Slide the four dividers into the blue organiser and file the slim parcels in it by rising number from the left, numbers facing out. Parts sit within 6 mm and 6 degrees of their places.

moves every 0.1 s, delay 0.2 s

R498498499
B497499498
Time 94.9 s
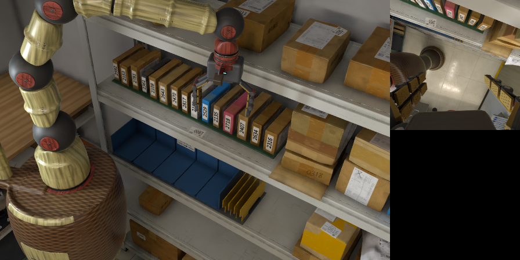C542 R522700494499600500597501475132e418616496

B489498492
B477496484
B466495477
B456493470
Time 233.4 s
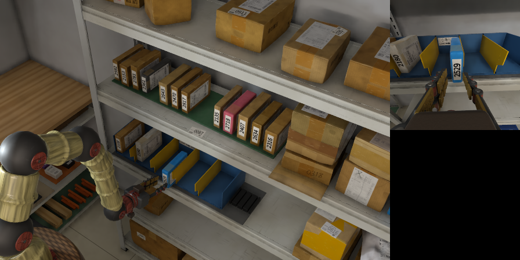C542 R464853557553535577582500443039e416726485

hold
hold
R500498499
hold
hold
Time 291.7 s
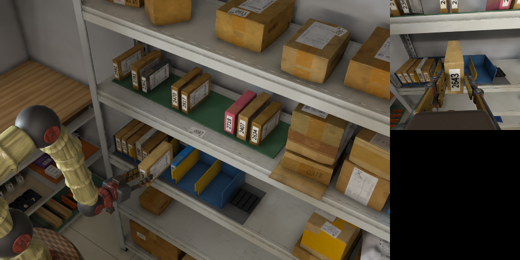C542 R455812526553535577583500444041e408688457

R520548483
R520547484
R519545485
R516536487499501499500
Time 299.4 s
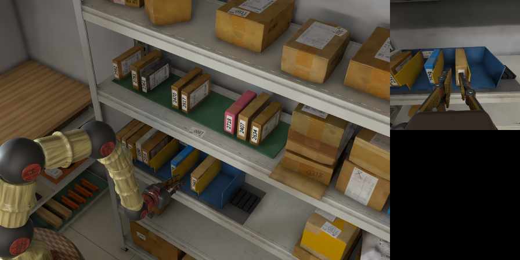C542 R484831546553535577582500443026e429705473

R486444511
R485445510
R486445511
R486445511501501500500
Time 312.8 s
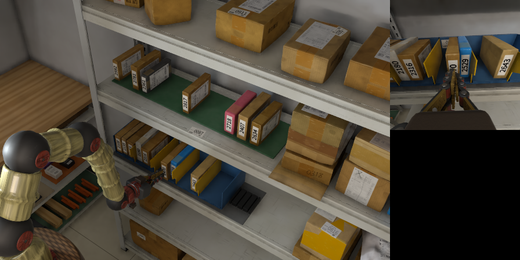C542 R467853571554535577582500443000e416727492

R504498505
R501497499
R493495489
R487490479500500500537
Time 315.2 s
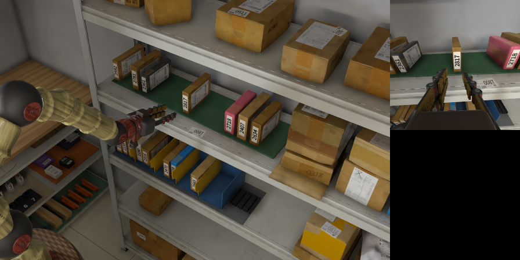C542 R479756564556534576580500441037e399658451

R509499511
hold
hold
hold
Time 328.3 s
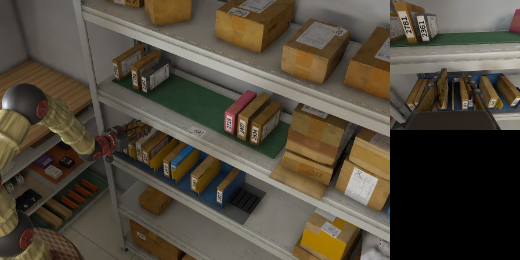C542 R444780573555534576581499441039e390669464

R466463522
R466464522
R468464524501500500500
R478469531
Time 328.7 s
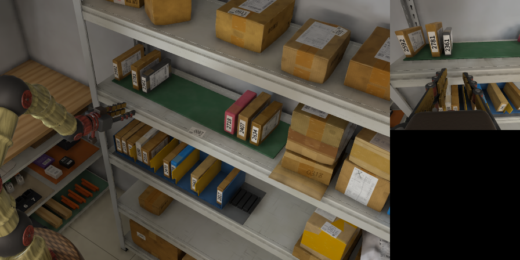C542 R431767582555534576581499441039e383662462

R491475539500500501500
R509485542
R521495540
R524500531
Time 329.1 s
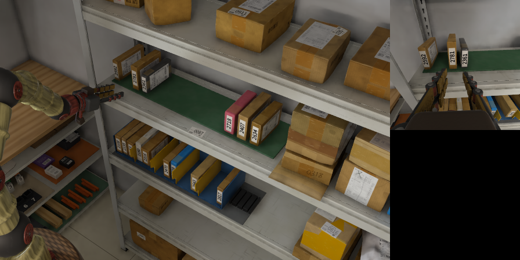C542 R425755600556534576581500441039e381661469

R519499520
R509497508
hold
hold
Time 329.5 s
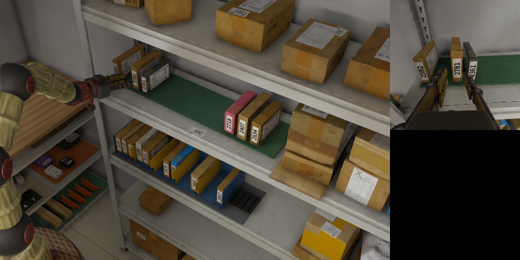C542 R433756610555535576581500441039e384665477

hold
R502499499
hold
R502498498
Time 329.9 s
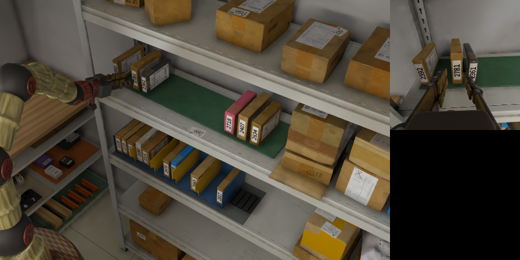C542 R432756610555534576581500441039e384665477

R502498497
R502498497
hold
R501499498
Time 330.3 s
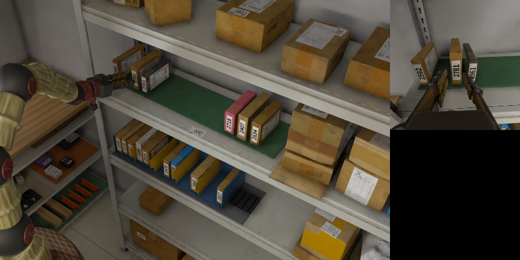C542 R433756610555534576581500441039e385665476

hold
hold
R504499503
R509500508
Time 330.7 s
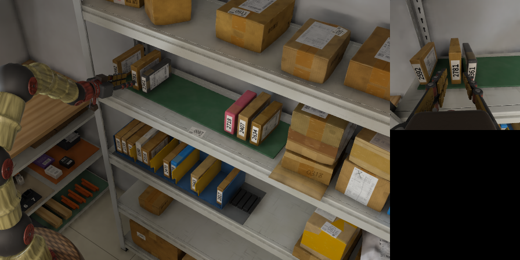C542 R434756610555534576581500441039e385665477

R512502512
R512504513
R511504513
R509503512
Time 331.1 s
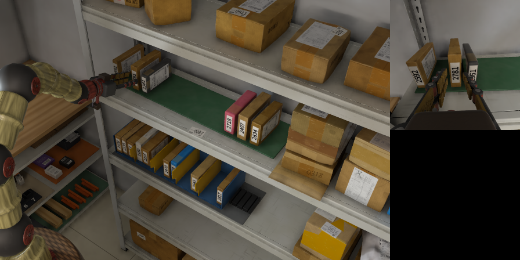C542 R438758615555534576581500441039e387668481

R506500507
R503499501
hold
R500498497500500500461
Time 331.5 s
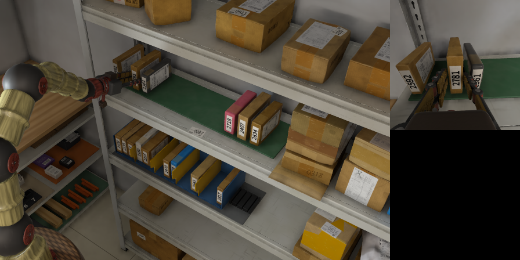C542 R440760619555534576581500441039e388670484

hold
hold
hold
hold
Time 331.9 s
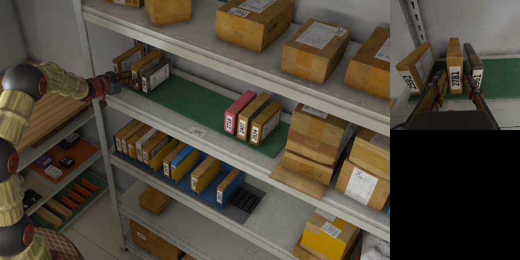C542 R440760619555534576581500441039e388670484

hold
hold
hold
hold
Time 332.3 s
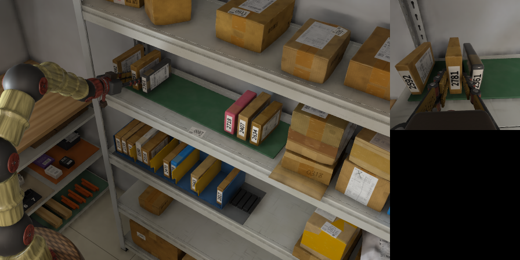C542 R441760619555534576581500441032e388670484

R496496491
R489492482
R479490469
R472490460
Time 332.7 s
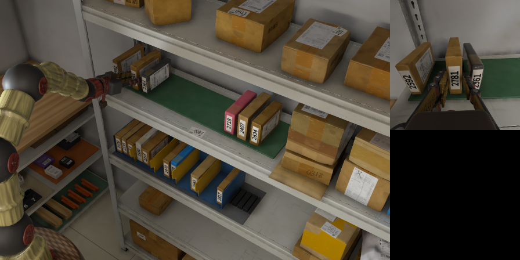C542 R439760617555534576581500441032e387668482

R469492454
R468493453
R468493454
R468495454
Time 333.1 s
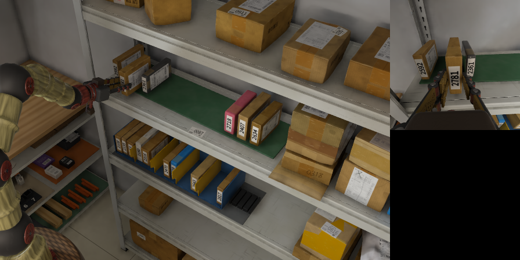C542 R425756598555534576581500442032e381660469

R469496454
R469497453500499500500
R472500451
R476503450500499500500
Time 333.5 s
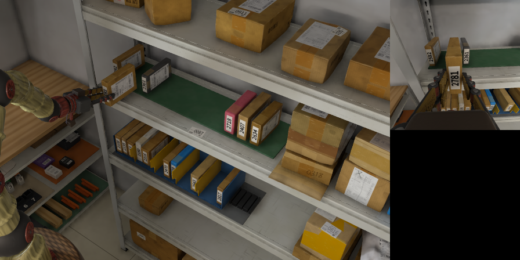C542 R412755579554535576581500442032e376654454

R493513455
R513525462
R529534469
R535536473
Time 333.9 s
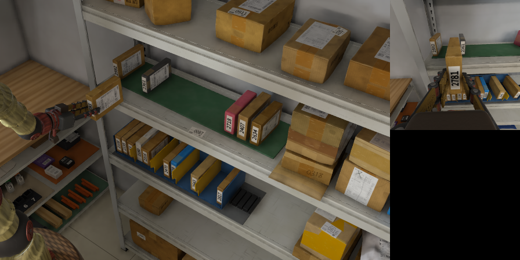C542 R408761560553535577582500443032e375653445

R536536474
R535535473500500499500
R534535473
R535535474
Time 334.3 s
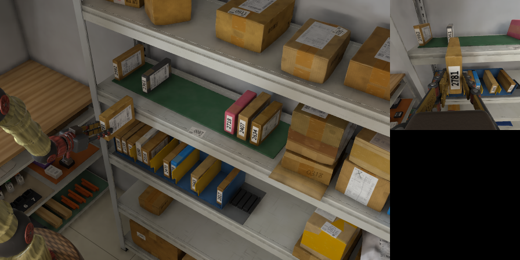C542 R421776552553535577582500443032e381660449

R535535474
R536535474
R536535474
R536535474
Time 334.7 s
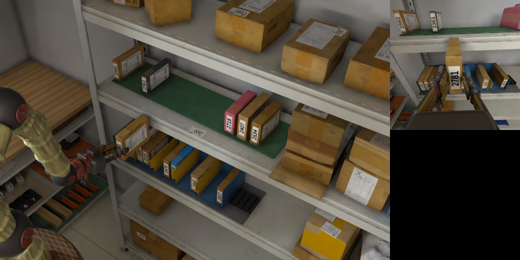C542 R435791541553535577583500444032e390670455

R535535474
R535536474
R535536473
R536535473
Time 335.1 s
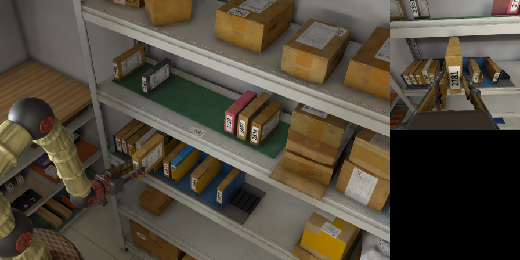C542 R452809530553535578583500444032e404683459

R536535474
R535535474
R535535474
R535535474
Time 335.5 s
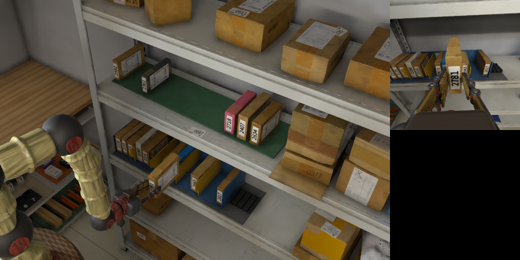C542 R465823521553535578583500444032e421697457

R536535474
R535535474
R534531482
R533525493
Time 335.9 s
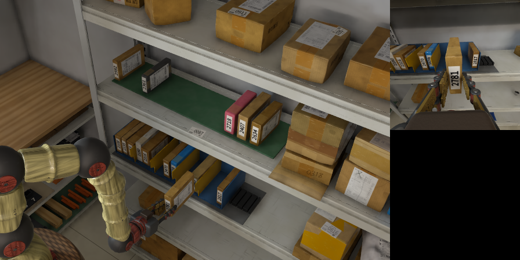C542 R482841509553534578583500444032e436713450

R528515506e520519507
R519504516
R509498515
R502496507
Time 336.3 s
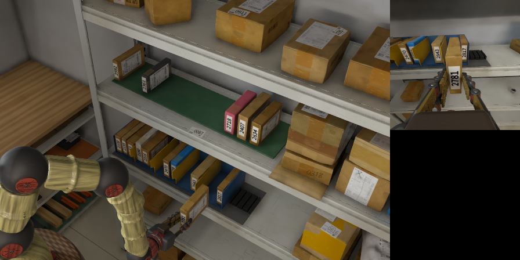C542 R493849509553535577582500443032e444721450

hold
R499497499
hold
hold
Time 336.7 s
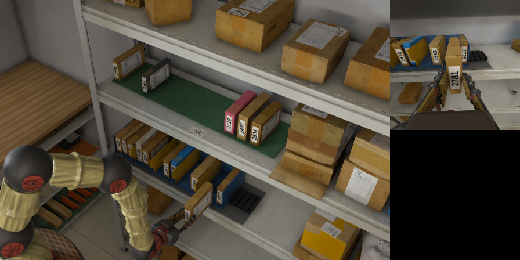C542 R495849512553535577582500443032e444721451

R499498501501500499500
R497497501
R496497500
hold
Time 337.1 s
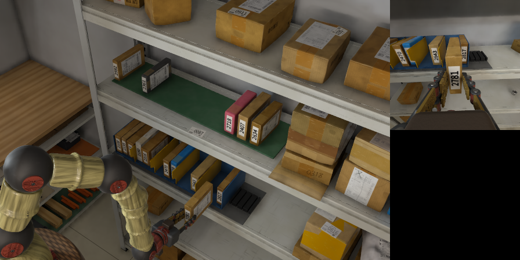C542 R495849512553535577582500443032e444721451

hold
hold
R505500507500499500500
R510501514500498500500
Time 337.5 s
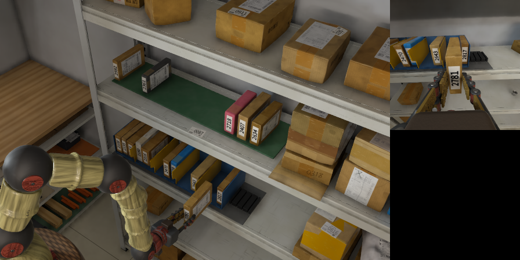C542 R494849512553534577582500443032e444721451

R515500521
R516500523
R519499524
R519501523
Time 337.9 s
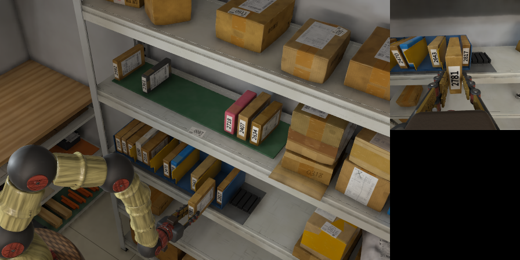C542 R501850520552535578583500445032e445723455

R520501524
R520501524
R520500524
R519500523
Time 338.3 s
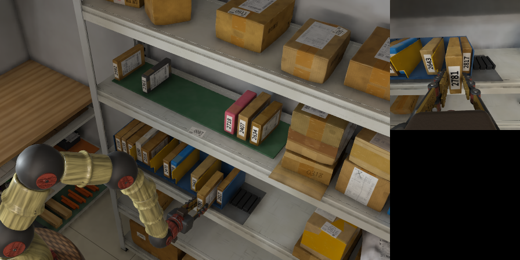C542 R510851530552535578583500445032e447727460

R515501520
R511502515500500500510
R504500508500500500505
R500500501
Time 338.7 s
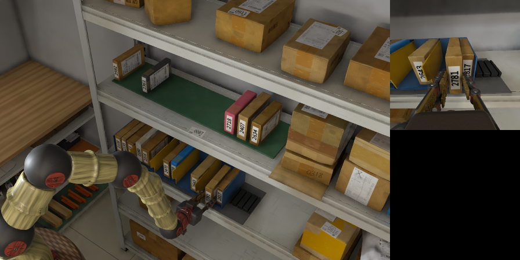C542 R518853540552535578583500445032e449731464

hold
hold
hold
R498497499
